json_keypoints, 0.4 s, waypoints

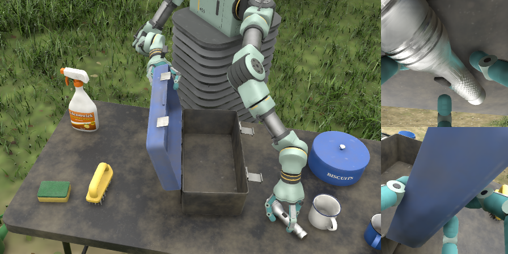R 444 192 222, 40 89 -21, 85 -45 -28, 47, tips 0 -43 146, 18 19 143, -18 19 143. L 345 757 23, 17 30 -94, -98 4 -17, 62, tips 0 39 147, 33 -19 147, -34 -19 146. Camera 1081 1172 1109, -46 -58 -67, -81 58 5
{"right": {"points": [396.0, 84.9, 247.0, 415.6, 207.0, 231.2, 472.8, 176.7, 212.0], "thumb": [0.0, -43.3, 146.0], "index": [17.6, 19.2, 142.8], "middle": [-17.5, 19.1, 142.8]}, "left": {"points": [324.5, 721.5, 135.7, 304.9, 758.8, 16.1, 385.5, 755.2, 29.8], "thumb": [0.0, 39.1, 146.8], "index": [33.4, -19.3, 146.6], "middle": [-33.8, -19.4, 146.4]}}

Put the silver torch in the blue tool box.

{"right": {"points": [395.2, 84.0, 247.2, 419.8, 203.1, 229.7, 465.1, 179.6, 214.5], "thumb": [0.0, -34.2, 145.0], "index": [20.2, 11.8, 143.9], "middle": [-20.1, 11.7, 143.8]}, "left": {"points": [324.2, 721.5, 136.5, 319.9, 758.1, 19.4, 370.4, 755.9, 28.1], "thumb": [0.0, 20.7, 146.3], "index": [18.6, -11.0, 144.5], "middle": [-20.3, -11.6, 144.7]}}
